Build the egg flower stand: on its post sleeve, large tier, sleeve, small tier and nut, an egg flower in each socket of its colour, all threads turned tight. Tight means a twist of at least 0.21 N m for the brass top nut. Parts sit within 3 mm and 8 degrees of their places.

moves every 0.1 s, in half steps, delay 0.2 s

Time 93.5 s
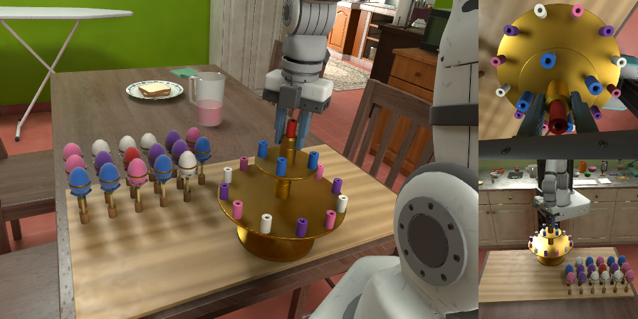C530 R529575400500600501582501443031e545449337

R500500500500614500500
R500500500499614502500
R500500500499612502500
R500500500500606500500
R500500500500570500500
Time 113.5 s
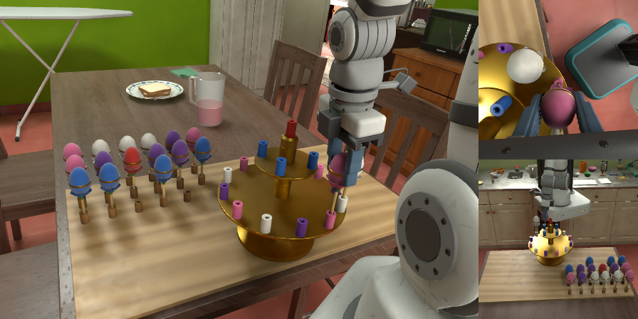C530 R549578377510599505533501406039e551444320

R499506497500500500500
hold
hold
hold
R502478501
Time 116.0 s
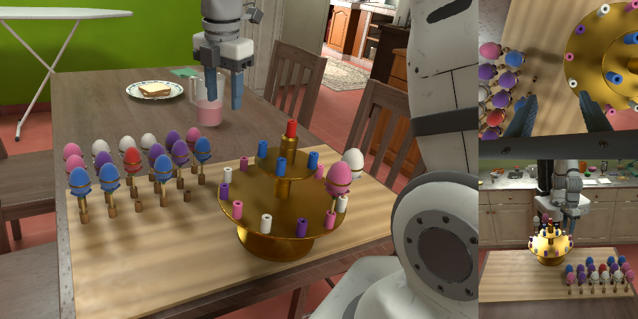C530 R495564419506599510579501439053e531454344

R418538562500474500500
R421558561500474500500
R432576554499476502500
R452594539500480500500
R468600526502486501500
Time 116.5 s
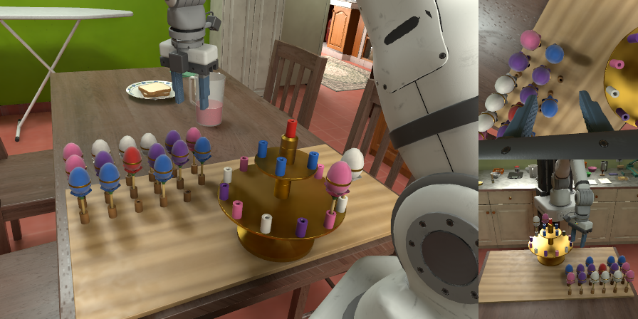C530 R477573433505599510590500457053e519466358

R482584512502492501500
R494558504
R500530500
hold
hold
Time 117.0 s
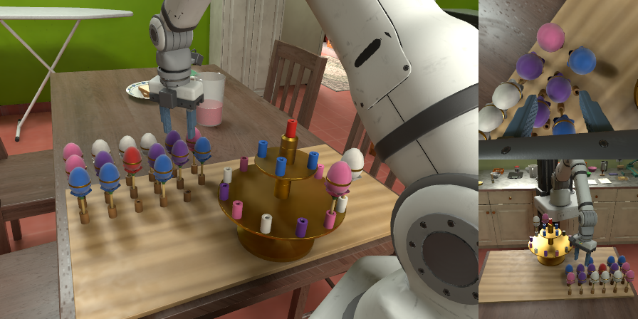C530 R470593438504599510594500465053e510480368

hold
hold
R499514502
R497530503
R497550503
R497560501
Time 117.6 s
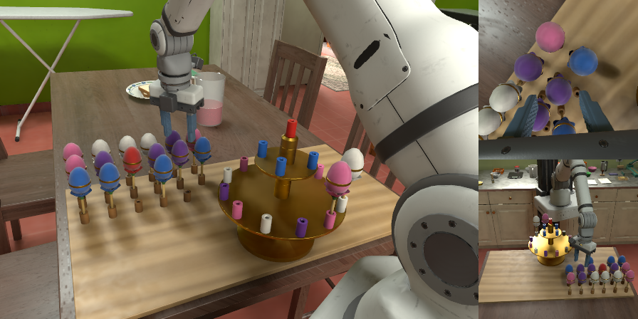C530 R470595438503599510594500465053e510481369

R498554499
R500540500
R500518500
hold
hold
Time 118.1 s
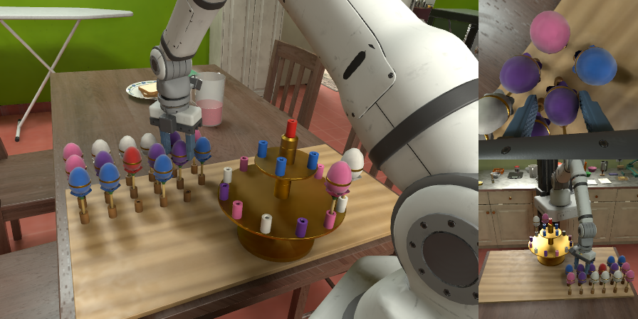C530 R470608438504599510594500465053e507488373

R500500500500500500483
R500500500
hold
hold
hold
hold
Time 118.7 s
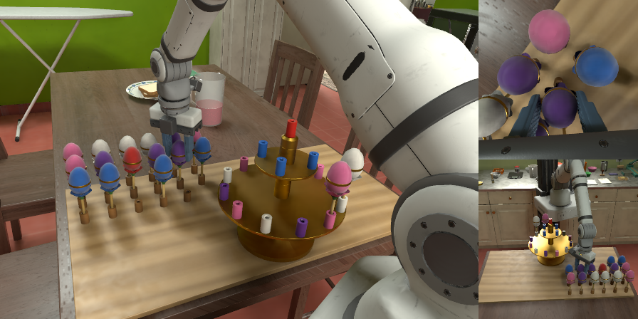C530 R470608438504599510594500465040e507489373

hold
R500500500500500500495
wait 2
R502488501
R501474503
R501448503
R502428501
R507404499
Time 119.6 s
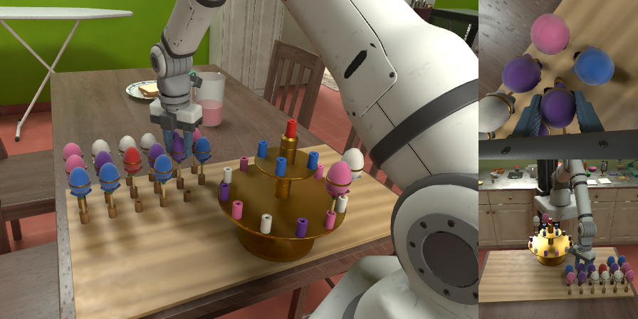C530 R470605439504599510594500465039e508487373

R518394494
R539394490
R560406486
R584428480
R599452476
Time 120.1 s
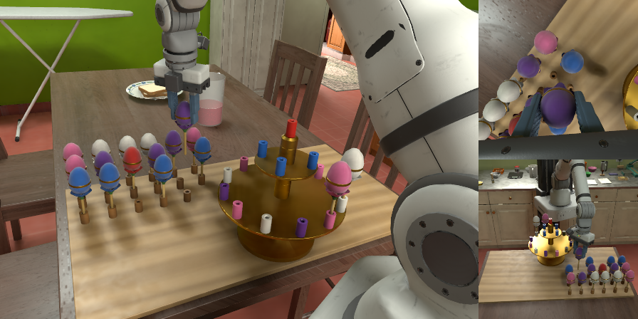C530 R475580438503599511594501465039e514475365

R608476473
R611490472
R614498471
R614500471
R612500468
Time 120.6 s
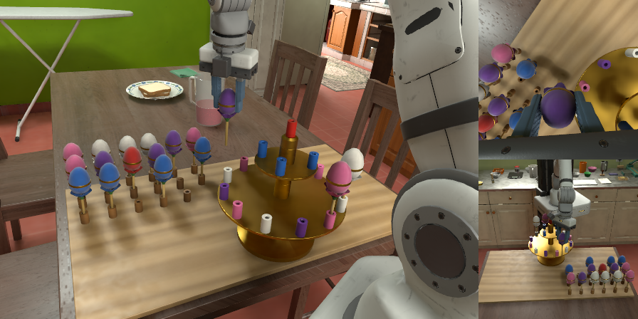C530 R501572431503599510594501465039e529461356

R611498468
R610498463
R611498461
R608496458
R603494454
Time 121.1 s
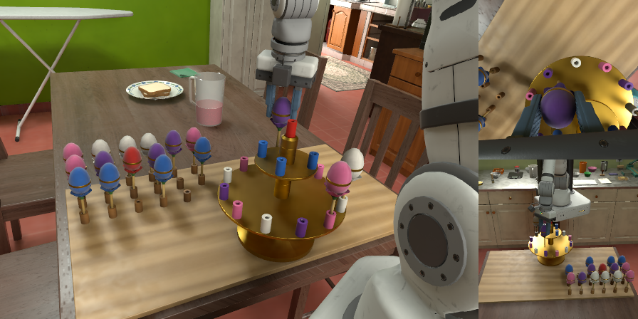C530 R530572423503599511594501465039e542454348

R589492452
R573492454
R555494460
R543498464
R531504472
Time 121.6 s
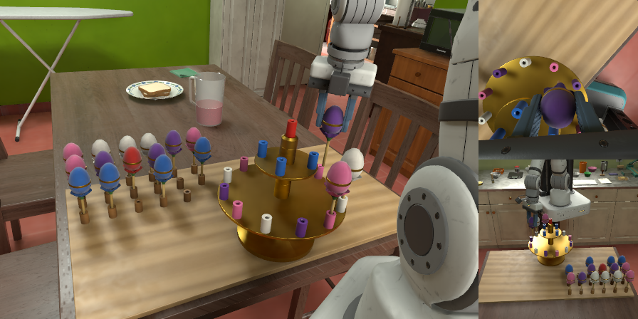C530 R552570412504599511594500465039e552449338

R522510479
R511510489
hold
hold
hold
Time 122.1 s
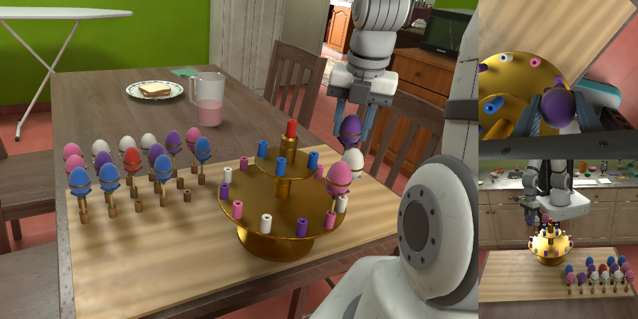C530 R559572406504599510594500465039e554447334

R498508499497500501500
R499518497
R499530497500500500500
R500538496504500500500
R498536495
R500530496504500502513
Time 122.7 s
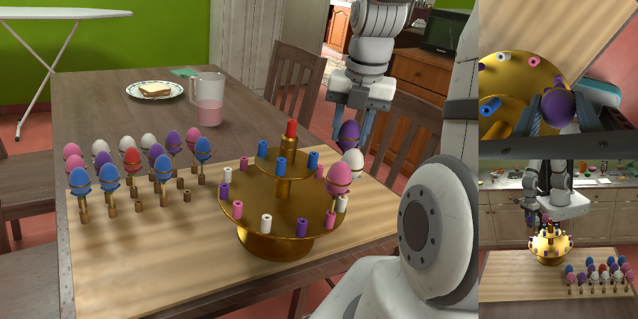C530 R558575406504599509594500465039e554448337

R499516497502500501500
R500506500
hold
hold
hold
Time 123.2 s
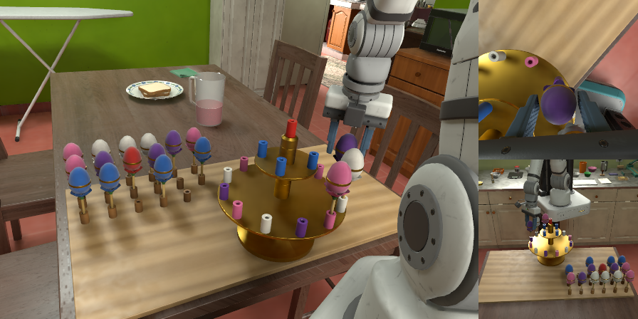C530 R558581405503599512594501465052e555450340

hold
R500478500
R500454500
R498422499
R493406501
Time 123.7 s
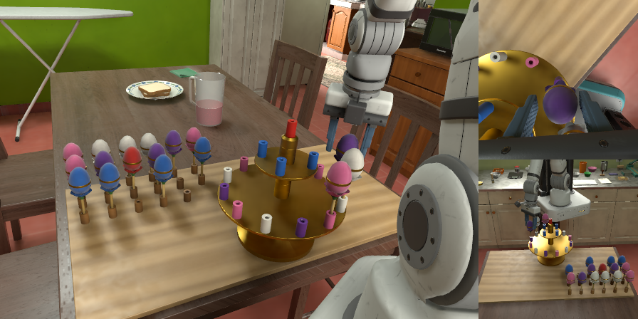C530 R558579405503599512594501465052e555449339

R475416509
R457440515
R451472519501500498500
R449492518
R433502522502500501500
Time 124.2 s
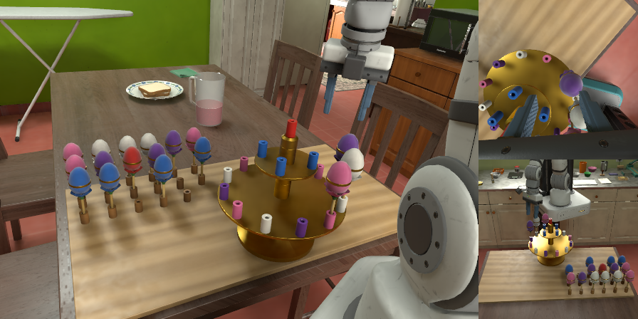C530 R552560407504599512594501465052e553445326

R411502528502500501500
R396500533504500500500
R392500531
R390498531504500500500
R390498531
